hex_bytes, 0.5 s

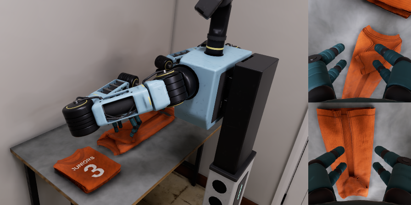R 78 626 1223, 0 100 1, 80 0 -61, 55, tips 18 -35 131, 19 36 131, -19 35 131, -19 -35 131. L -72 627 963, -1 100 0, -93 -1 38, 54, tips 18 35 131, 19 -35 131, -19 -35 131, -19 36 131. Base. Camera 747, 3 45 89, 100 -8 0

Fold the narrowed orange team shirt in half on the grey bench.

8338008098007F48008308008008008008008008008008008008008007CE7F37F87FD80B8008338008008008008008008008008008008008008018BE802
